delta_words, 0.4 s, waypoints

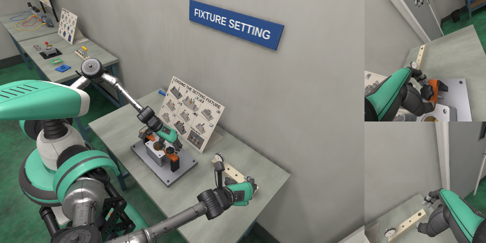R 202 675 412, 10 64 76, 99 -1 -12, 44, tips 15 17 124, 24 76 125, 7 77 125, -10 40 66, -21 39 59. L -61 808 659, 0 100 0, -97 0 23, 49, tips 15 -15 124, 24 -78 125, 6 -79 125, -10 -40 66, -22 -39 59. Base. Camera 963, 0 68 73, 100 0 0

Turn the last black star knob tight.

R right 0 tipaway 0 open 1t500500500i500500500m500500500r500500500l500500500 L right 1 ccw 49 open 1t500500500r500500500l500500500 B500500500
